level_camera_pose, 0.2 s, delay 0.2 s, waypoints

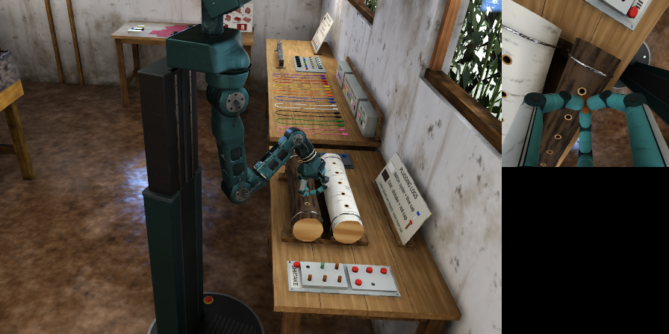R 254 884 1287, 0 100 -1, -100 0 10, 7, tips 0 -11 136, 10 6 136, -11 6 136. Base. Camera 1063, 2 51 86, 100 -5 0
R564721572500600499400500510007t500500500i500500500m500500500 B500500500

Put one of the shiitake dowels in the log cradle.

R564721597501600500401501485000t500505497i493495495m507495495
